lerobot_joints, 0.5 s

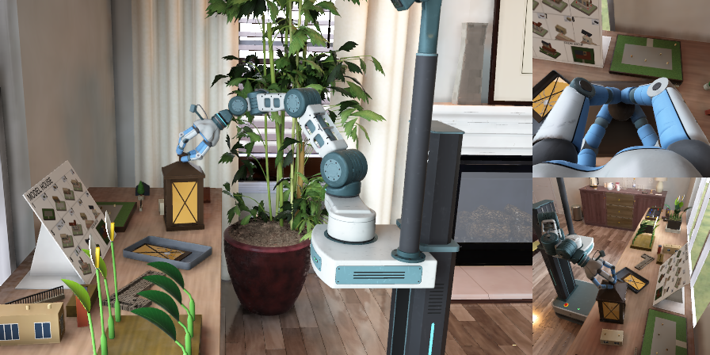R joints 91 -41 37 68 -51 30 119, 587 -437 269, 76 13 -63, -32 -77 -55, 18, tips 0 -11 152, 11 0 152, 0 27 157, -26 0 158. Torso joints 572. Base. Camera 422 1533 673, -7 -97 -24, -100 6 3
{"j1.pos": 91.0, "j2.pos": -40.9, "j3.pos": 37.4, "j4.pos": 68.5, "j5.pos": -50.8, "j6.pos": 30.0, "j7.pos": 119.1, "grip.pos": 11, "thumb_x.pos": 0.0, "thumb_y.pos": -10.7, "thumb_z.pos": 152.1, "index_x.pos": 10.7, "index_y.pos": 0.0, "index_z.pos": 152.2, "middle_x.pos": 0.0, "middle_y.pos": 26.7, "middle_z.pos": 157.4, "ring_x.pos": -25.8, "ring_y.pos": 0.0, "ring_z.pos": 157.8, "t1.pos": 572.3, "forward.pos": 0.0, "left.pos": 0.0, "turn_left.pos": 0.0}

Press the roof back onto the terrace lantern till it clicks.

{"j1.pos": 92.9, "j2.pos": -43.9, "j3.pos": 40.0, "j4.pos": 69.5, "j5.pos": -48.3, "j6.pos": 27.8, "j7.pos": 116.2, "grip.pos": 2, "thumb_x.pos": 0.0, "thumb_y.pos": 7.1, "thumb_z.pos": 139.3, "index_x.pos": -19.1, "index_y.pos": 0.0, "index_z.pos": 127.3, "middle_x.pos": 0.0, "middle_y.pos": -20.3, "middle_z.pos": 124.4, "ring_x.pos": 21.4, "ring_y.pos": 0.0, "ring_z.pos": 123.6, "t1.pos": 571.8, "forward.pos": 0.0, "left.pos": 0.0, "turn_left.pos": 0.0}
